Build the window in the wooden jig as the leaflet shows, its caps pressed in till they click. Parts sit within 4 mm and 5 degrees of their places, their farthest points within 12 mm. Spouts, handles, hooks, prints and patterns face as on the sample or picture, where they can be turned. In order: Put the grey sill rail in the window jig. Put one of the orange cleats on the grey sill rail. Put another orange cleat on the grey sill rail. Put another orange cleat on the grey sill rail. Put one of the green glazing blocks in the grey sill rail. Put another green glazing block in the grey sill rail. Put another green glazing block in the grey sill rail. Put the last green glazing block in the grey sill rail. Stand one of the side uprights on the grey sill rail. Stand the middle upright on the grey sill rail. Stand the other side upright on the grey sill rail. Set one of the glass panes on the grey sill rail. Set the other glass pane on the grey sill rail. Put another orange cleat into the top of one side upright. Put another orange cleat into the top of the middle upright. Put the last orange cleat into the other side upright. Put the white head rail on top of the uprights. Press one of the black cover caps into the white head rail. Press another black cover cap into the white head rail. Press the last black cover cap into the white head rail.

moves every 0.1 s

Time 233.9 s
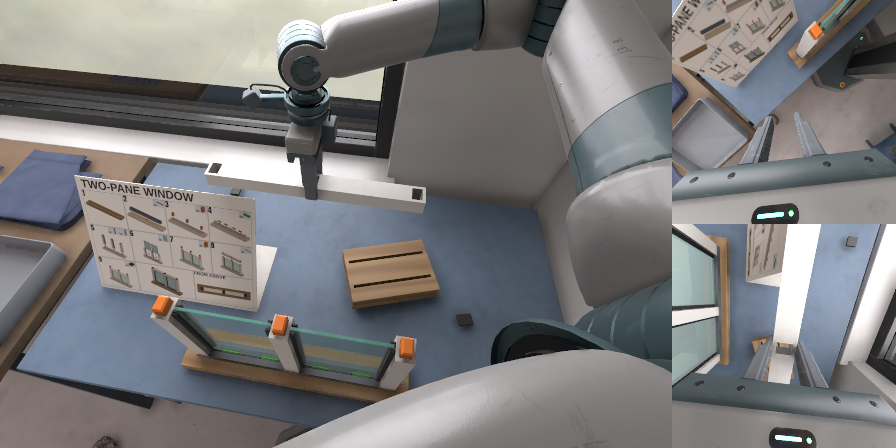C553 R490623364500600501518499598039e574541368 L381601297500600500571500430039e336549226 E477554

R487478416e469484503
R487480416e463485503
R488485419
R489491424
R491499434
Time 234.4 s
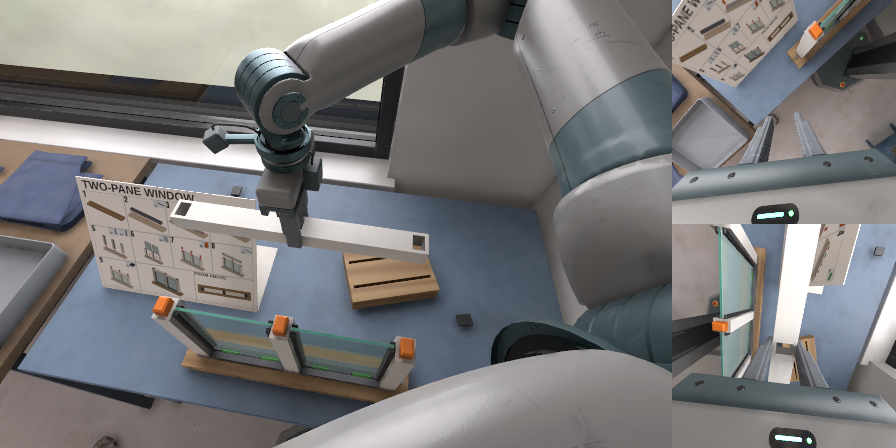C553 R485617333500600501518499598039e560535369 L381602297500600500571500430039e337550226 E477554

R493506445499500500500
R495512461
R497514475
R499512487
R500509493
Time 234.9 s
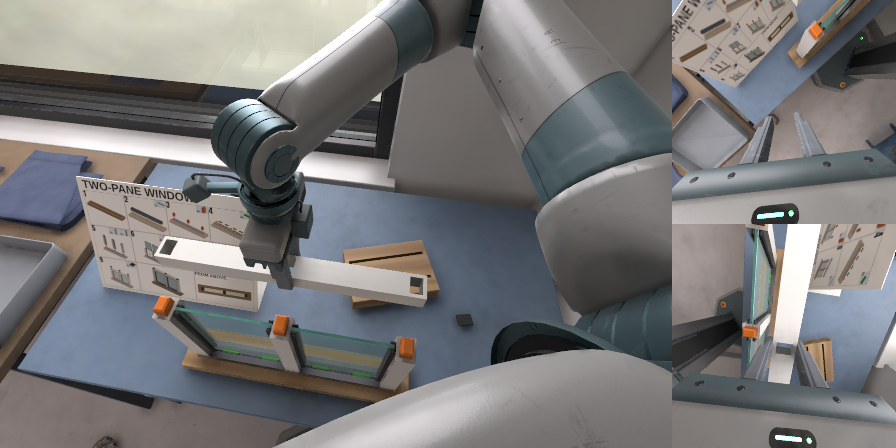C553 R482622318500600500518500598039e548539369 L381602297500600500571500430039e337550226 E477554

hold
R502502498
hold
hold
R501499499
hold
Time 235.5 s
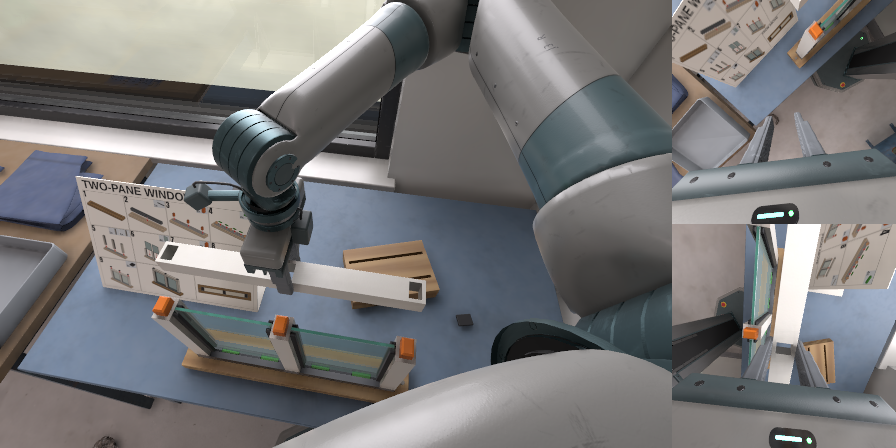C553 R482623318500600500518500598039e547540369 L381602297500600500571500430039e337550226 E477554

hold
hold
hold
R502499499
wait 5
R500499488
R498499475
R495499462
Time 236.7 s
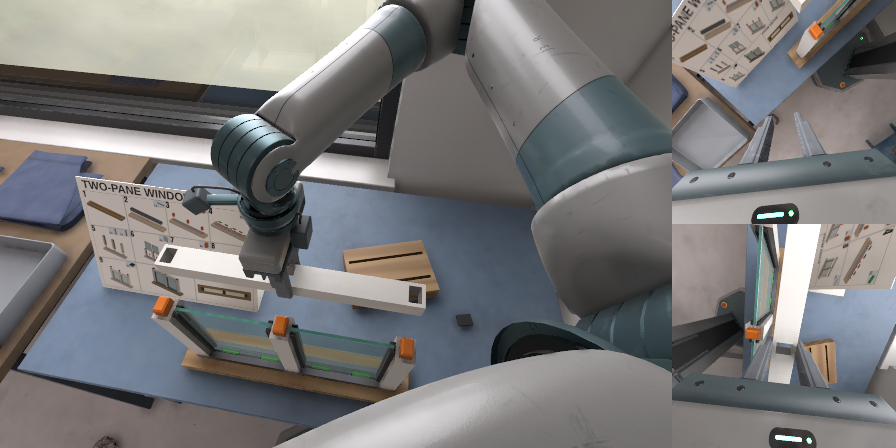C553 R482624315500600500518500598039e544540369 L381602297500600500571500430039e337550226 E477554

R494498457
R495499460
R496499468500500499500
R499501479
R500502488
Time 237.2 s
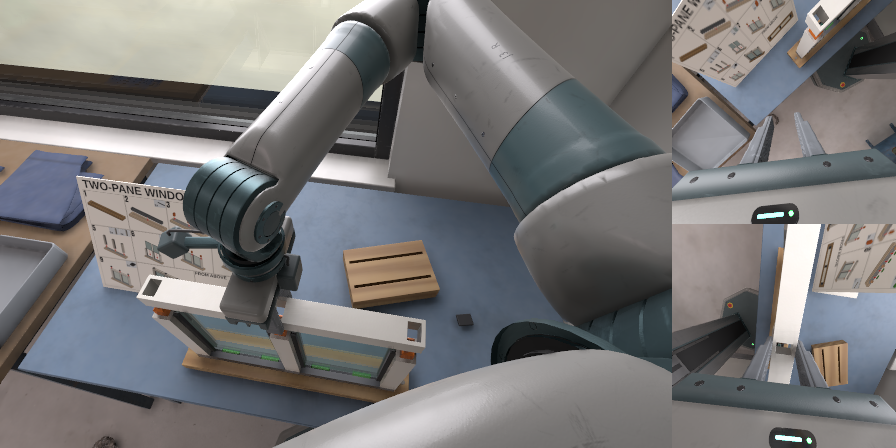C553 R479624301501600500518500598039e529541367 L381602297500600500571500430039e337550226 E477554

R501504495
R501505498
R501508499e499504500
R501510499
R502512499
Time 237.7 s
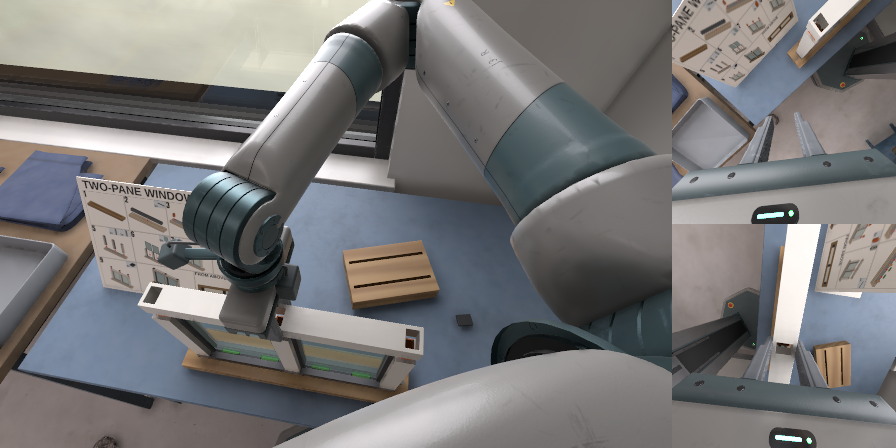C553 R479627300501600500518500598039e527544366 L381602297500600500571500430039e337550226 E477554

R502513499
R503514499
R502514500
R501510500
hold
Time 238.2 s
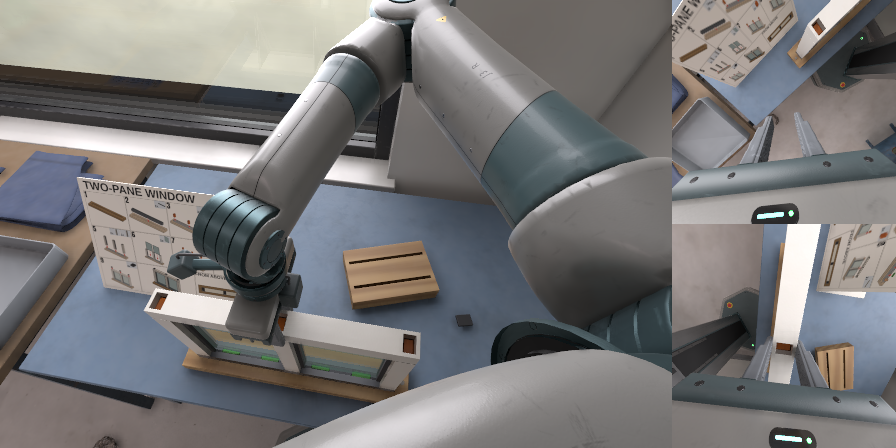C553 R479633300501600500518500598040e527548367 L381603297500600500571500430039e337550226 E477554

hold
hold
R502503500
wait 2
R502501500
R502499500
R502498500
R502499500500500500512
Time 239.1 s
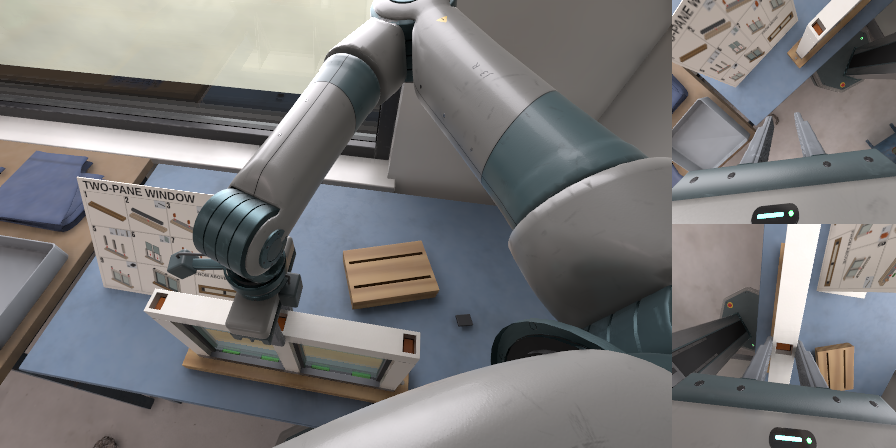C553 R479633300501600500518500598039e528548367 L381603297500600500571500430039e337550226 E477554

hold
hold
hold
hold
hold
R501493499501500501500
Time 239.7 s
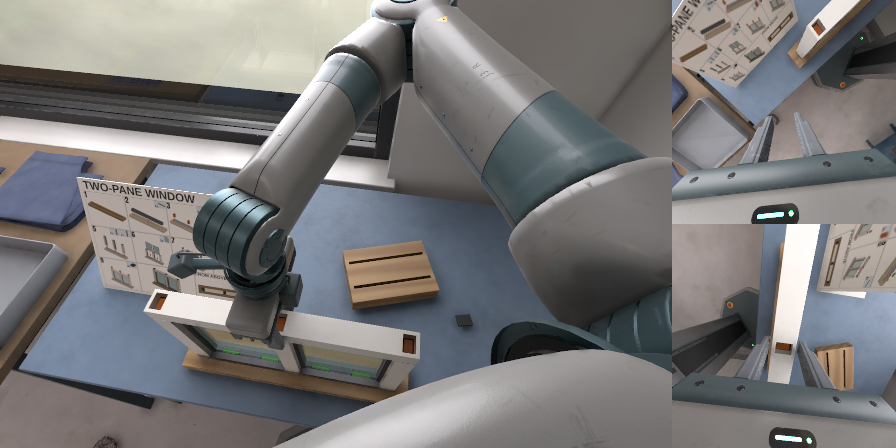C553 R479632300501600500518500598051e528548367 L381603297500600500571500430039e337550226 E477554

R501485499
R501474500
R501467504
R500460518
R500458534
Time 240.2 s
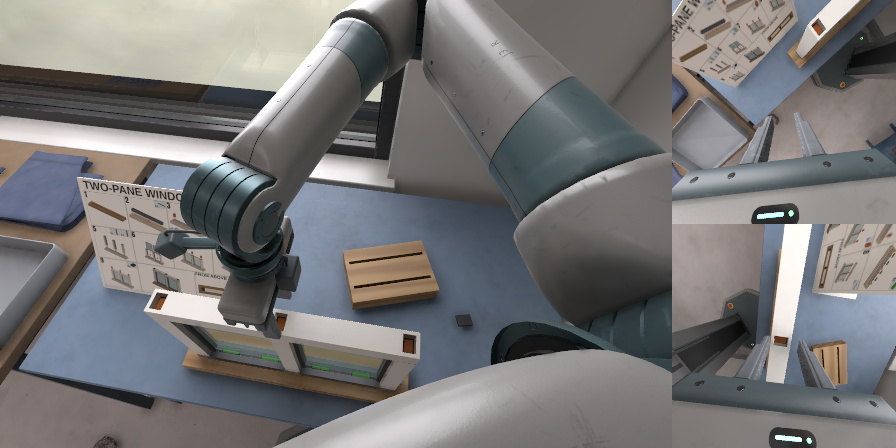C553 R479622303500600501518499598051e530540367 L381603297500600500571500430039e337550226 E477554

R499461547
R500467551
R500476545
R500483534
R500489521
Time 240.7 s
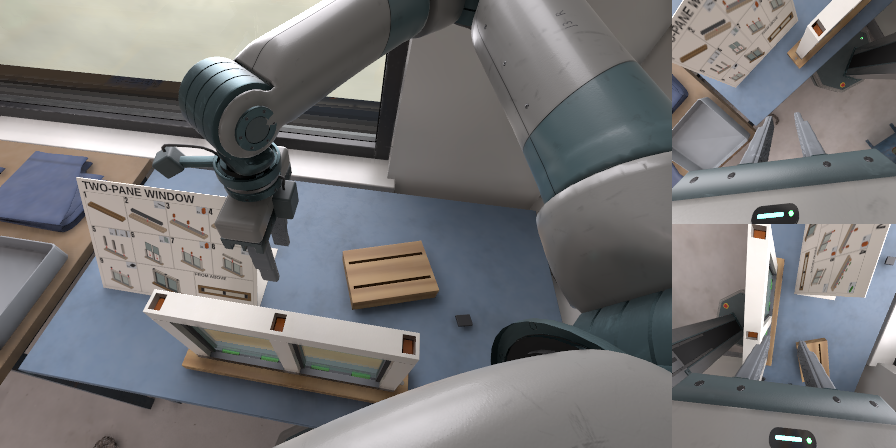C553 R478611320500600500518500598051e545532368 L381603297500600500571500430039e336550226 E477554

R500493512
R501496506
R501498504
hold
hold
